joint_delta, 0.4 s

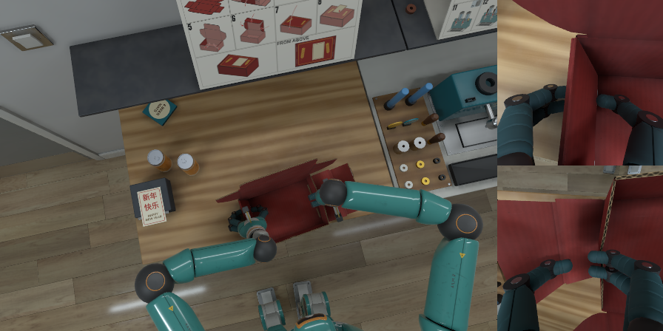R joints 107 54 -85 100 88 -88 -29, 503 -154 73, 4 -18 -98, -15 97 -19, 20, tips 0 -19 130, 12 18 131, -12 19 131. L joints 100 51 -92 119 -132 83 18, 506 126 17, 51 15 -84, 17 -98 -7, 33, tips 0 30 130, 12 -14 130, -12 -25 130. Torso joints 424. Base. Camera 449 119 1193, 18 -3 -98, -20 -98 0

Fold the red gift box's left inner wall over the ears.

R497493493494495498501504i500503502m500506504 L509483505471548518482467t500478493i500522489m500516494
